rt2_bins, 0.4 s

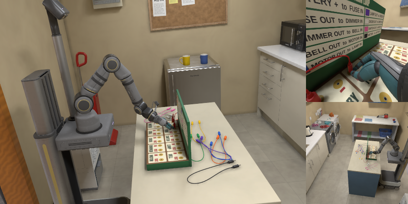R 533 11 50, 68 22 -70, 34 -94 3, 0, tips 15 34 103, 14 48 105, 6 37 56. Base. Camera 450 -1337 756, -1 93 -37, 100 -3 -9

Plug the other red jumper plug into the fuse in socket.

0 129 128 132 124 140 130 227 127 120 129 126 136 128 128 127 131 128 128 128
